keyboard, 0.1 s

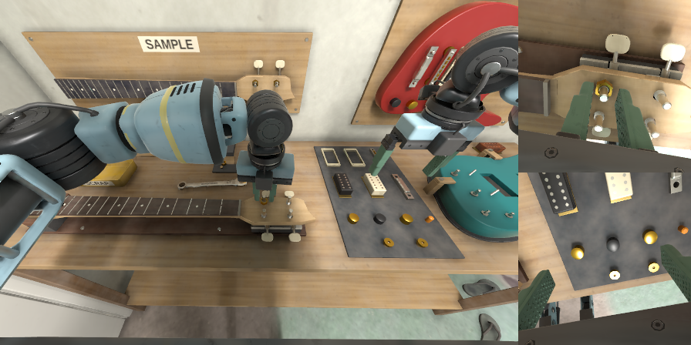R 311 281 278, 0 100 0, 100 0 -1, 110. L 13 360 267, 0 100 1, 100 0 -10, 24. Base. Camera 1297, 0 72 69, 100 0 0

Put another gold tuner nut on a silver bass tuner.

R> x1 L> a2 r9 w3 q1 z5
